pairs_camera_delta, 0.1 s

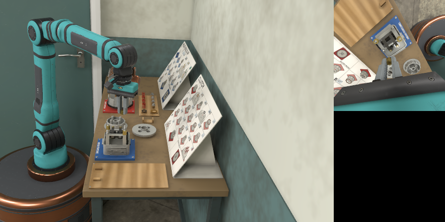R -176 -2 1365, -7 90 44, -95 -19 26, 13. Camera 776, 7 -90 -44

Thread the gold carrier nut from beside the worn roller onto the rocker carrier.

position x=-28 y=+13 z=-33 rotation rx=+1.3 ry=-23.5 rz=-11.1 grip=-13
